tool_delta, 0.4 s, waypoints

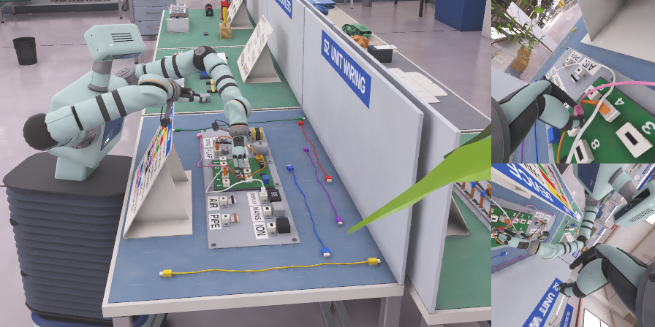R -137 509 1556, 85 31 42, -45 4 89, 20, tips 13 17 104, 13 62 105, 6 37 63. L -40 811 1703, 1 100 0, -9 0 100, 8, tips 13 -25 104, 13 -53 106, 5 -38 54. Base. Camera 1660, -1 42 91, 100 2 0

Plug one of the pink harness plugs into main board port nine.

R500500500500500500499t500500500i500500500m500500500 L489501505501501499492t501492498i501508498m500500500 B500500500
